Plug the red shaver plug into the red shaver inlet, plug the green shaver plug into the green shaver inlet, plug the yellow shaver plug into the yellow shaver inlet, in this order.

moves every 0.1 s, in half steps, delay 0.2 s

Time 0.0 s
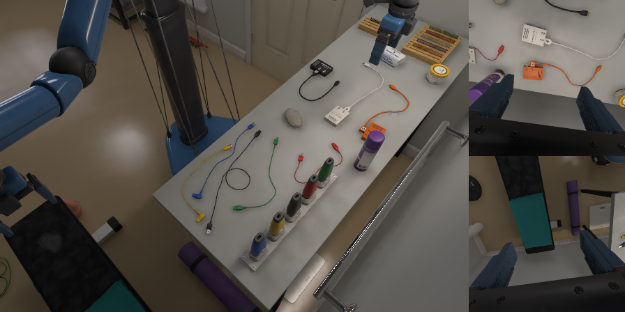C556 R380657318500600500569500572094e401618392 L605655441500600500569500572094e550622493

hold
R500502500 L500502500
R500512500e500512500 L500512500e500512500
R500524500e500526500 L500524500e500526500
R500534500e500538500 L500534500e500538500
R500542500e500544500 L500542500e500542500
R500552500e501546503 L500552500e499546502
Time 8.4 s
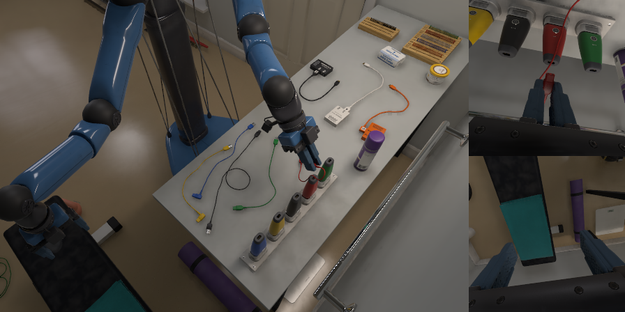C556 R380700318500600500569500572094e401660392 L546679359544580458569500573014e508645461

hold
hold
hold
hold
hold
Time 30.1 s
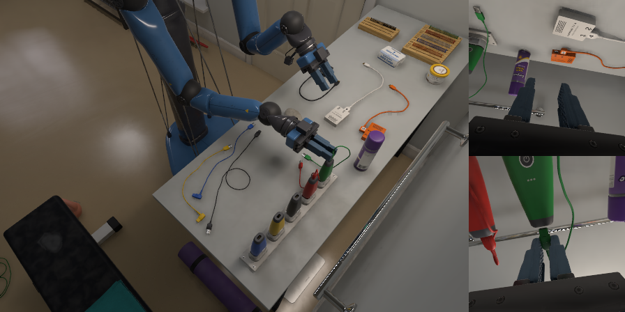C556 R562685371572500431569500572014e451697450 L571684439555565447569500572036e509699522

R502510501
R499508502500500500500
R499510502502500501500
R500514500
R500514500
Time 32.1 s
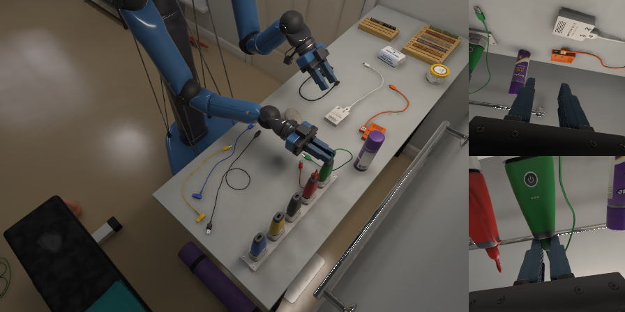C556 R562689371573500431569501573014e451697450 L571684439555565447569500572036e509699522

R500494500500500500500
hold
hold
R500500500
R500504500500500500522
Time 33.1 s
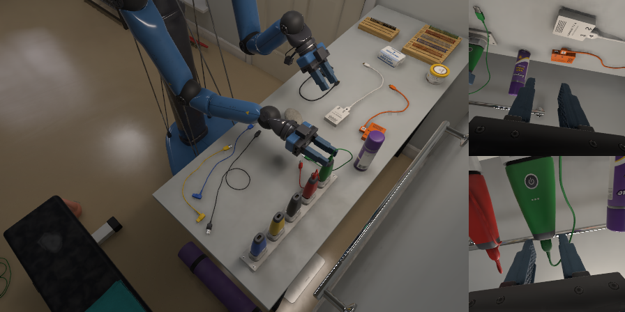C556 R562689371573500431569500573036e450697451 L572684439555565447569500572036e509699522

hold
R500500500
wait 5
R499500502
hold
hold
hold
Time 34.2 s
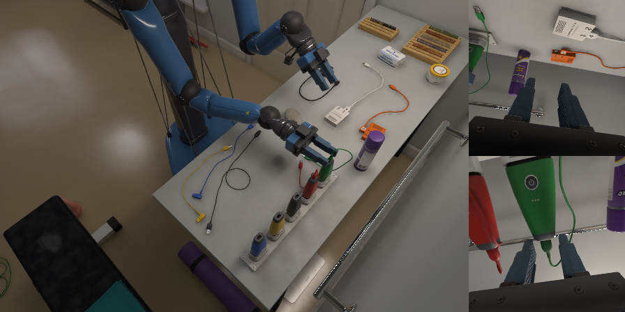C556 R562689371573500431569500573036e450697451 L571684439555565447569500572036e509699522

R481496519
R458492537
R434494536499500502500
R421498527498500504500
R430502509499498511500
R448504496500496518500
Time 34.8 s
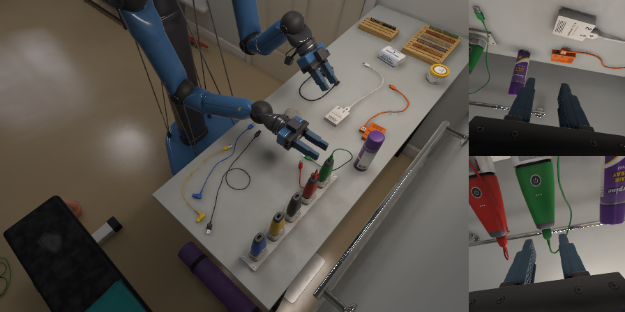C556 R552689378573501431569502573036e438701458 L572684439555565447569500572036e509699522

R459506488499494524500
R459506488498492530500
R458504490499492533500
R456502489498492535500
R457504487498490535500
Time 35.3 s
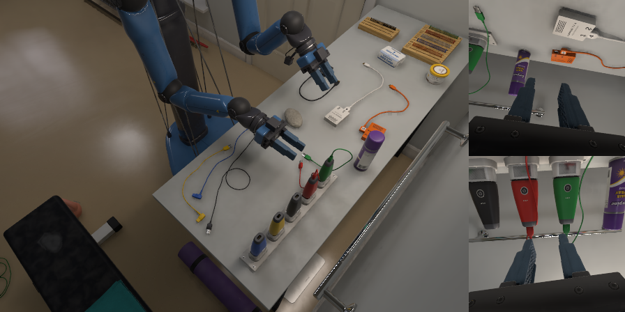C556 R536690376574519436561519577036e431703460 L572684439555565447569500572036e509699522

R458506485500490536500
R461506484499492538500
R461506484497492537500
R461506484498490535500
R461504484500490536500
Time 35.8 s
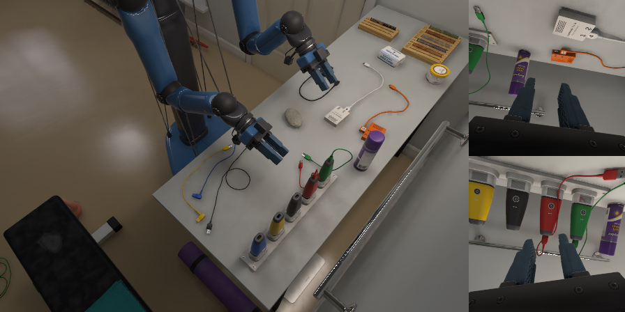C556 R525692372569543442544539581036e432702456 L571684439555565447569500572036e509699522

R461504484500492536500
R464506483498492535500
R464506483498492535500
R464506483500492536500
R464506483500492536500
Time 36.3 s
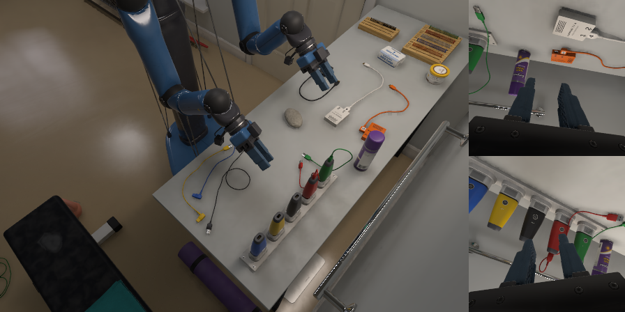C556 R514693368556564447521551583036e437700449 L571684439555565447569500572036e509699522

R464506483500492536500
R464506483498492535500
R464508483498492535500
R464508483500492536500
R465506484500490536500
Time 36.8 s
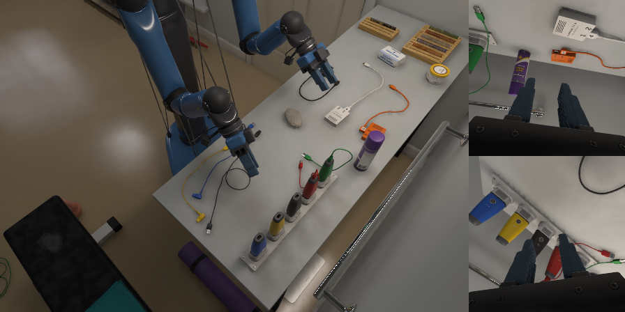C556 R505695364538577449498555583036e442697442 L571684439555565447569500572036e509699522

R465508484498490535500
R465508484498492535500
R465508484499492538500
R467506485499492538500
R467508485498492535500
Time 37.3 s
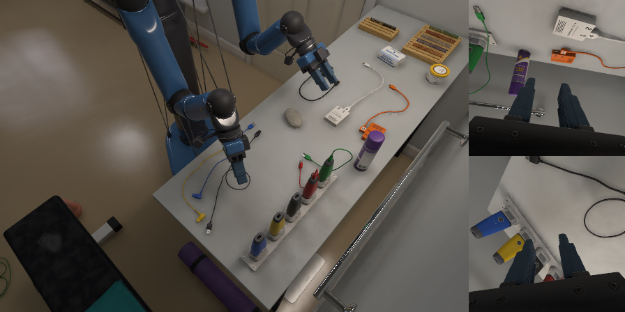C556 R494698359511586451469550581036e446695437 L571684439555565447569500572036e509699522

R468510484498490535500
R466510483498490535500
R466510483498492535500
R467510485498492535500
R469510486498492535500
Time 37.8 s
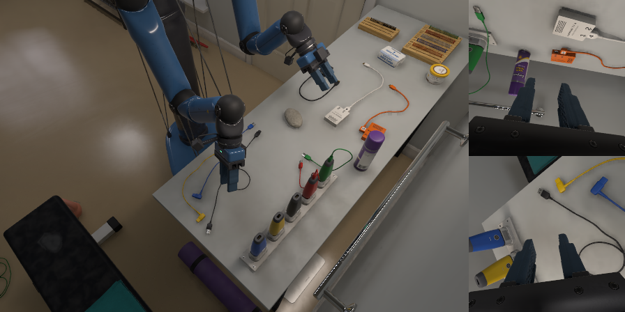C556 R485700354489586450449539577036e449693435 L571684439555565447569500572036e509699522

R470512484498490535500
R470512484498490535500
R468514484497492537500
R470516484498492535500
R473518486499492533500
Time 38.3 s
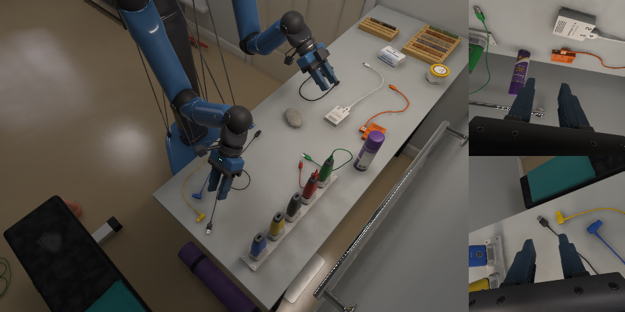C556 R477704350465577446432519571036e449693436 L571684439555565447569500572036e509699522

R474522489500492531500
R479526489498494521500
R482530491499496511500
R489518495
R496506498
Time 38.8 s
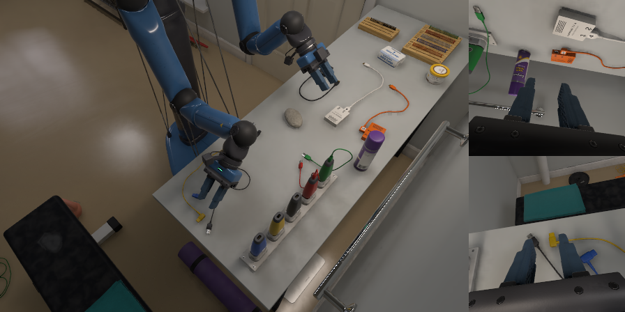C556 R470710346450565442425501566036e447694438 L571684439555565447569500572036e509699522

hold
hold
R496514500500502500489
R492530498
R489536495
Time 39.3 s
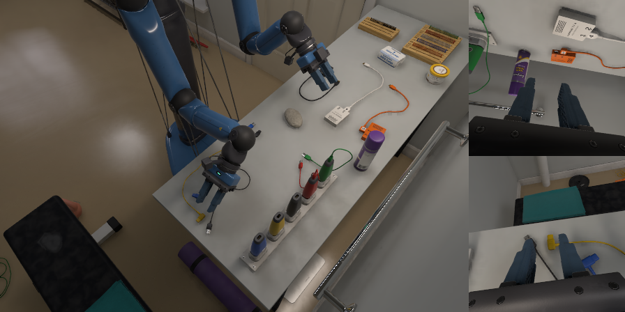C556 R469713346450564442425500566036e447695438 L571684439555565447569500572036e509699522

R490534493
R493528492
R494518495
R496508498
hold
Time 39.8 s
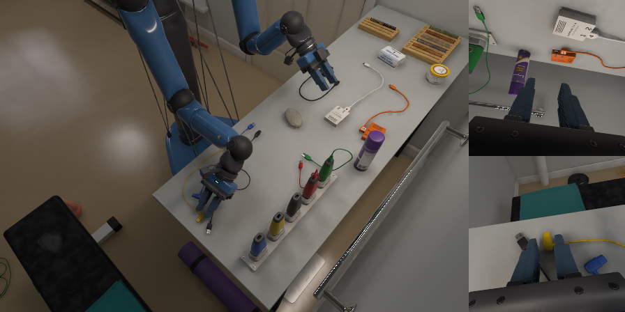C556 R466722344449564443425500566025e445695438 L571684439555565447569500572036e509699522

R500500500
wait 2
R499500497
R497504496499500502500
R496506498
R500508500
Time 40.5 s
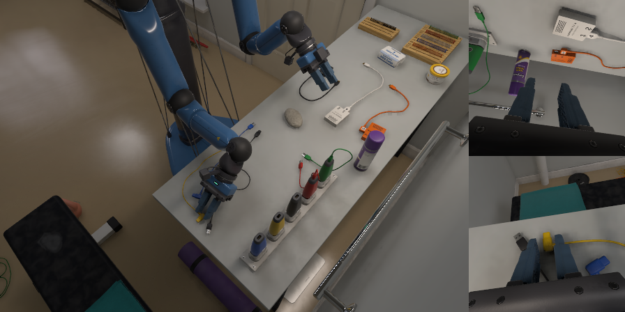C556 R466722343449564442425500566025e445695438 L571684439555565447569500572036e509699522

hold
hold
hold
R500504500503498499475
hold
hold
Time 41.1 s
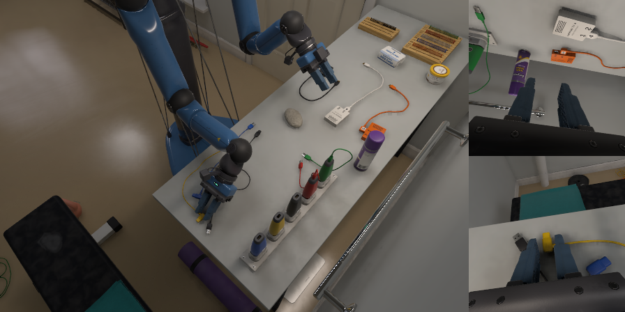C556 R466723343449563442425500566025e445695438 L571684439555565447569500572036e509699522

hold
hold
hold
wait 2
R498484504494500495500
R499462506488502489500
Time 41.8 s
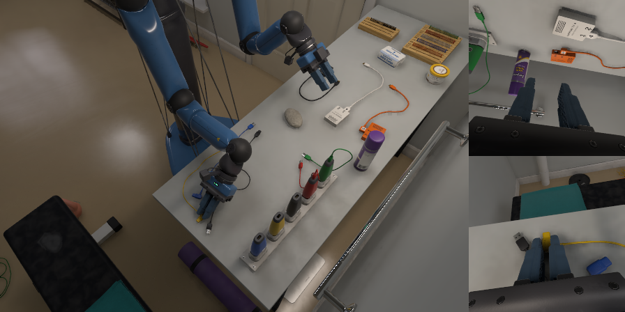C556 R466723343450564442425500566014e445696438 L571684439555565447569500572036e509699522

R504450505483504480500
R511450505482506473500
R516456504484510469500
R517460502487510469500
R520462501488510467500
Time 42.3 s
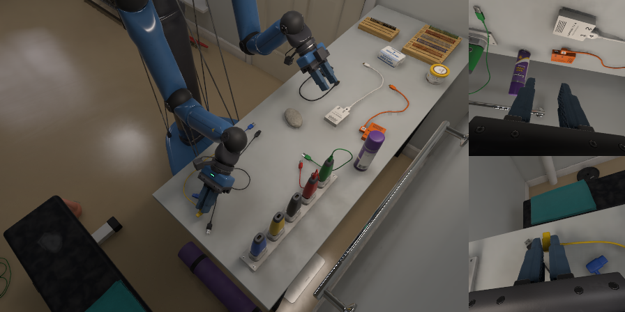C556 R468711345460565435431525568014e443697441 L571684439555565447569500572036e509699522

R522466500489512465500
R523468499491512466500
R525468499492510467500
R527468500492510467500
R528470499495512466500
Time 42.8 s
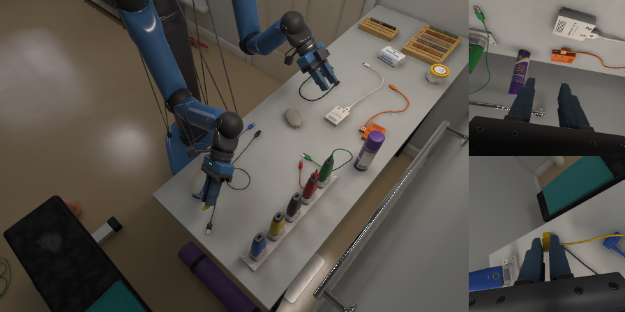C556 R474702345473568432449549570014e443696440 L571684439555565447569500572036e509699522

R529472497498512465500
R530472498498512465500
R530472498498512465500
R532474499500510466500
R533474497502512465500
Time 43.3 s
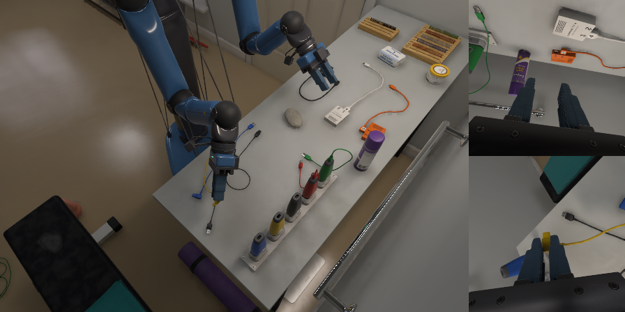C556 R482694344489572431476565572014e446695436 L571684439555565447569500572036e509699522

R534474495502512465500
R534476495504512466500
R534478495506514467500
R534478495508514466500
R535478493510514467500
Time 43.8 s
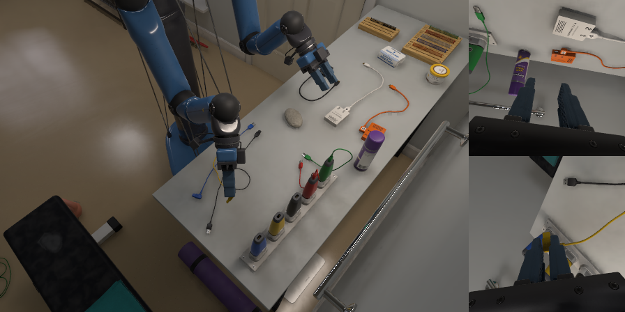C556 R492687343506575434511565575014e449691431 L571684439555565447569500572036e509699522

R535478493512514468500
R536480492514514469500
R536482492515514472500
R537482490516514472500
R537482490519514472500
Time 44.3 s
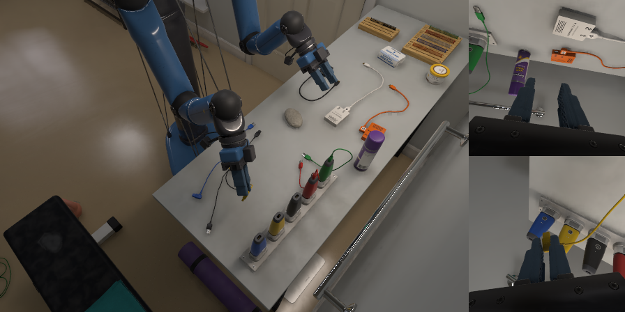C556 R502681341521578441539548578014e453686424 L571684439555565447569500572036e509699522

R535484489521516473500
R534486486524516476500
R535488484524516479500
R532490485525516482500
R529490483524516483500
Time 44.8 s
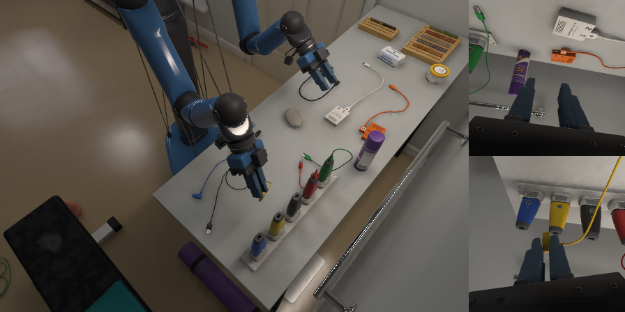C556 R512677337532583454560519577014e457678415 L571684439555565447569500572036e509699522

R522494484522512489500
R513496489517508493500
R505498494
R501498498501502498500
hold
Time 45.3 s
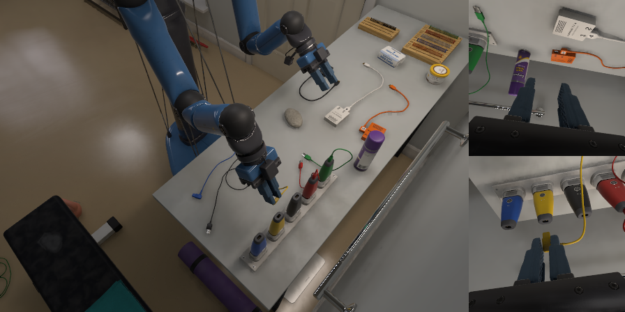C556 R518676333536587466569500573014e460670408 L571684439555565447569500572036e509699522

hold
hold
hold
hold
hold
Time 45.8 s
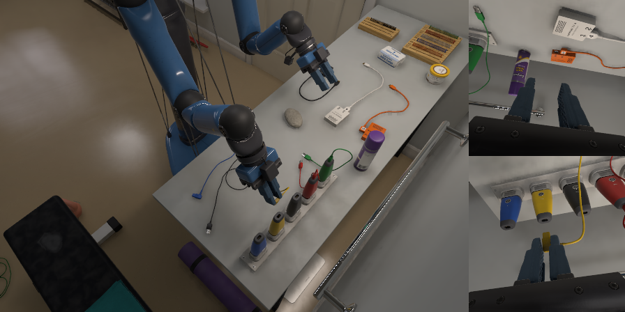C556 R518676333536587465569500572014e460670408 L571684439555565447569500572036e509699522

hold
hold
hold
hold
hold
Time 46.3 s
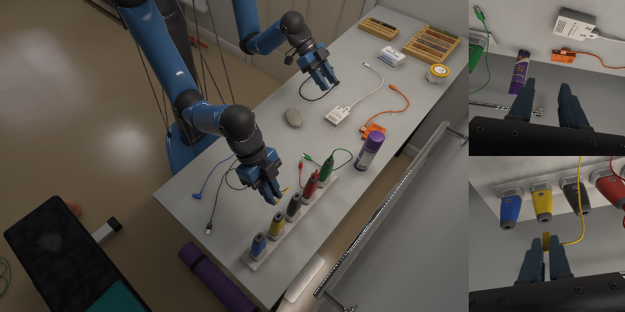C556 R518676333536587465569500572014e460670408 L571684439555565447569500572036e509699522

hold
hold
hold
hold
hold
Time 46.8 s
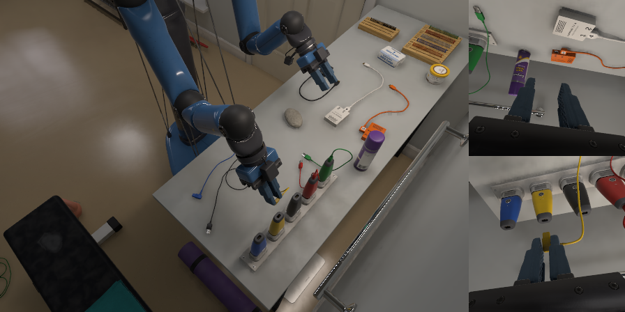C556 R518676333536587465569500572014e460670408 L571684439555565447569500572036e509699522

hold
hold
hold
hold
hold
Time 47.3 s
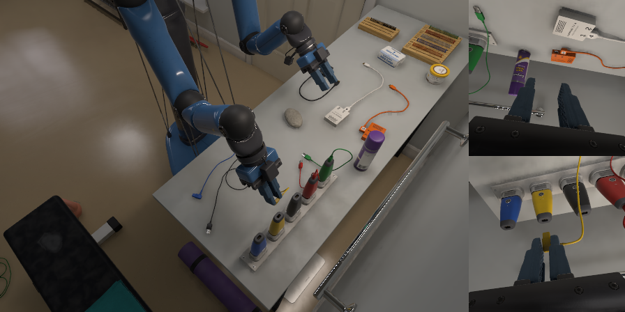C556 R518676333536587465569500572014e460670408 L571684439555565447569500572036e509699522

hold
hold
hold
hold
hold
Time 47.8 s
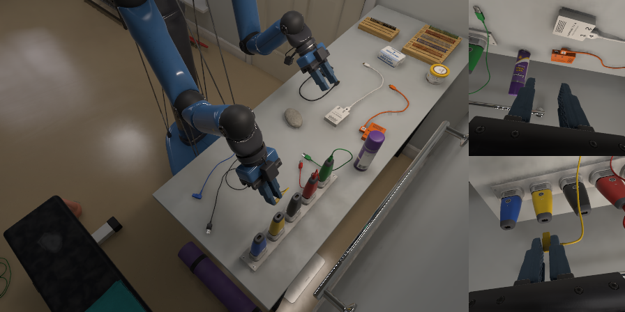C556 R518676333536587465569500572014e460670408 L571684439555565447569500572036e509699522

hold
hold
hold
R505508496497500496500
R509516491493500492500
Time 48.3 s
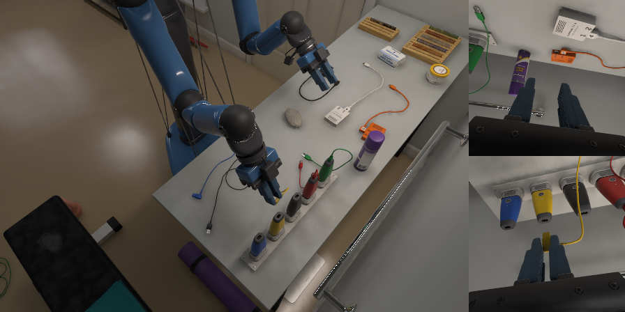C556 R518676333536587465569500572014e460670408 L571684439555565447569500572036e509699522

R510520489489500490500
R507522490488500489500
R505524496489500487500
R504524497489500490500
R501522498494500495500
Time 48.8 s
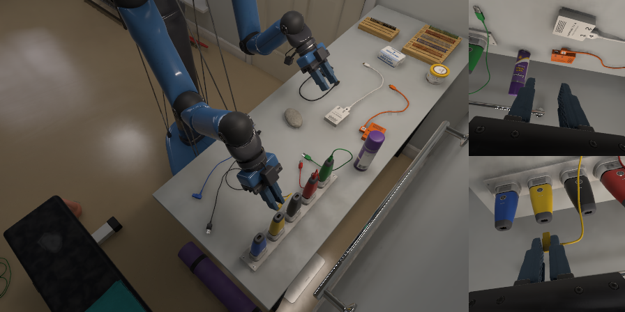C556 R520681331543580459569500572014e456676413 L571684439555565447569500572036e509699522

R500518500
R500512500
hold
hold
hold
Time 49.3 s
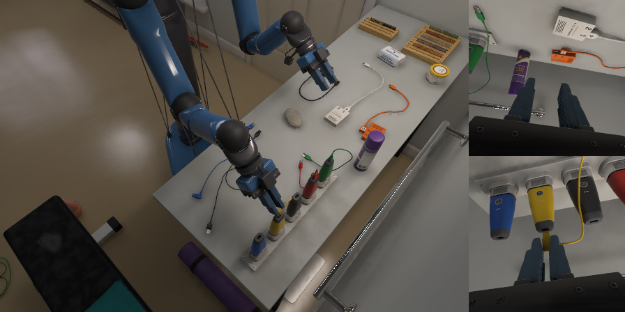C556 R520686331546577456569500572014e455679415 L571684439555565447569500572036e509699522

R500500500
R498504499498498499500
R498508499
R500508500
R500510500502500501500
R499512502
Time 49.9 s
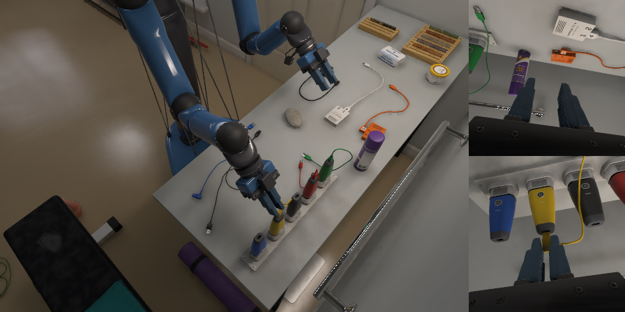C556 R520687330547577456569501573014e454680416 L571684439555565447569500572036e509699522

hold
R499510502504500502500
hold
hold
R500514500
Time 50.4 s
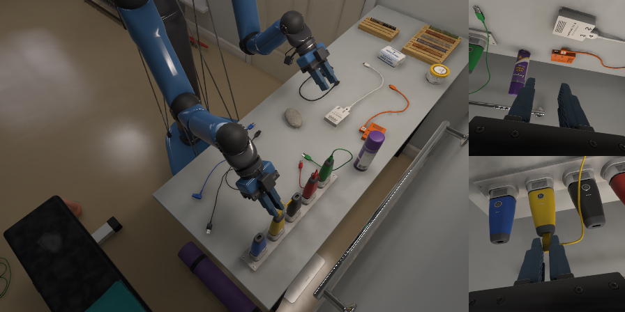C556 R520688330546577456569500573014e454680416 L571684439555565447569500572036e509699522

R500520500503500504500
R499526502504500505500
R499530502
R498534499506500505500
R498536499508500506500
hold
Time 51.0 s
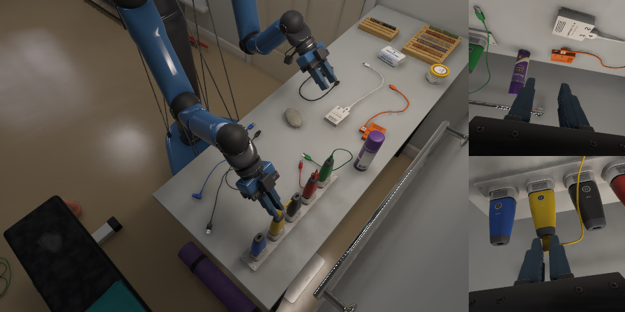C556 R520689331546577455569501573014e454680416 L571684440555564447569500572036e509699522

hold
R500520500504500502500
R500510500502500501500
R500502500502500501500
R501494498501500498500
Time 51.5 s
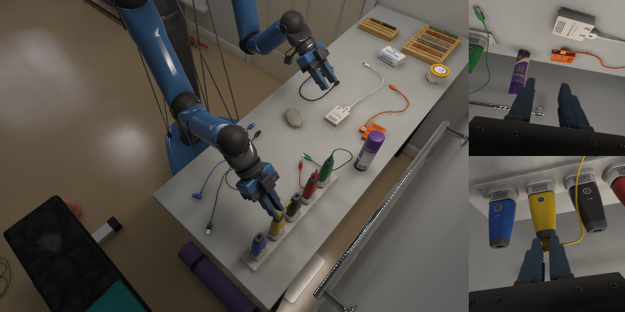C556 R520690331546577456569500573014e454681416 L571684439555565447569500572036e509699522

R501492498499500497500
hold
hold
R500498500
R498502499498500499522
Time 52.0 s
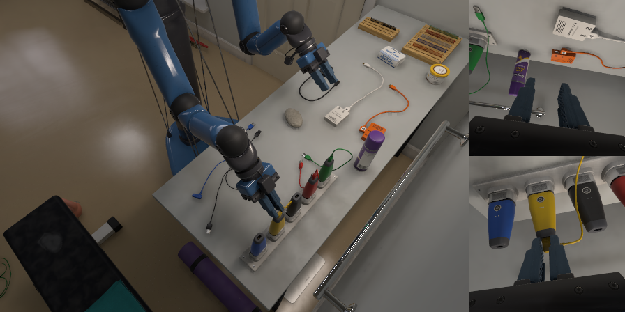C556 R520690330547577457569500573014e454680416 L571684439555565447569500572036e509699522

R497504501
hold
hold
R500502500
hold
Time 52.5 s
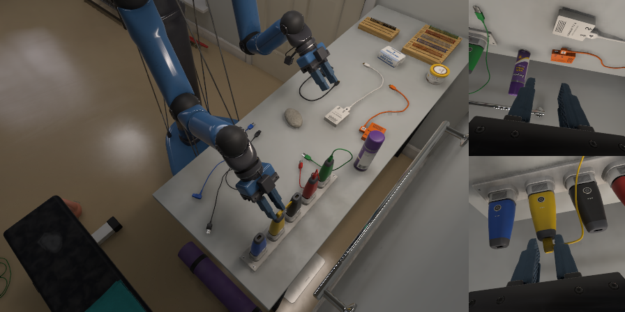C556 R520690330547577456569500573036e454681416 L571684439555565447569500572036e509699522

R498496504
R489480512
R477460522
R462442534
R452434545
